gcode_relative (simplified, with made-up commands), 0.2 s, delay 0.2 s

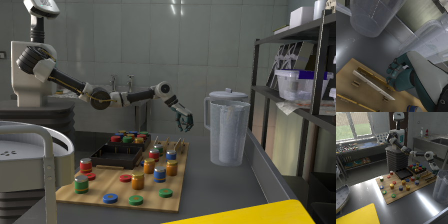R 712 -178 915, 0 0 -100, 96 -28 0, 6, tips 15 37 123, 24 58 125, 6 58 124, -10 40 66, -22 39 59. Base. Camera 355 -1533 1253, 20 96 -18, 98 -19 3

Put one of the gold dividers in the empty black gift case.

G91 G1 X0.4 Y0.0 Z-16.2 A0.0 B0.0 C0.0 S7.3
M100 (thumb) -0.4 -9.0 2.6
M100 (index) 0.7 3.7 1.2
M100 (middle) 0.0 3.2 2.0
M100 (ring) -0.3 0.0 2.9
M100 (little) 0.9 0.0 1.0
